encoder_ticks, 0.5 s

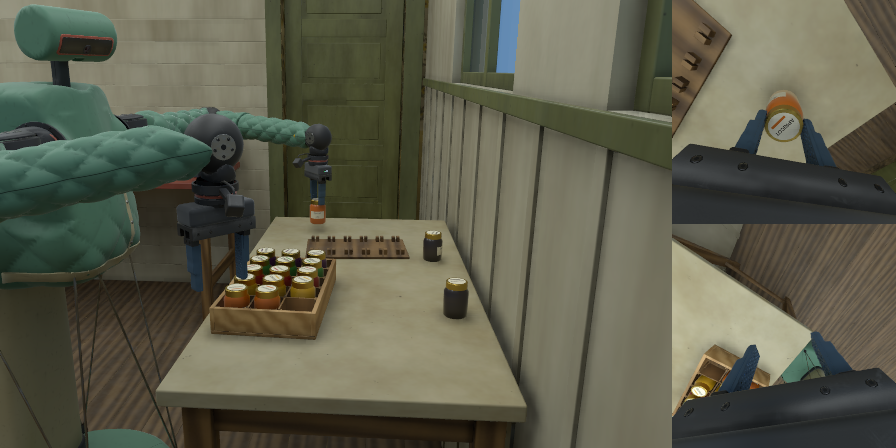R joints 96 81 -87 121 -84 97 -100, 597 -480 211, 0 0 -100, -64 -77 0, 70. L joints 96 88 -98 119 -91 88 -113, 576 560 104, -1 -1 -100, -59 81 0, 46. Torso joints 606. Base. Camera 894 -1302 526, -13 96 -26, 99 14 0
3146,2973,1061,3423,1091,3156,905,70,3136,3053,932,3401,1017,3048,759,46,606,0,0,2048

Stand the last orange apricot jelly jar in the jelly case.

3138,2972,1072,3422,1092,3159,905,70,3232,2993,929,3437,1079,3116,856,36,604,0,0,2048
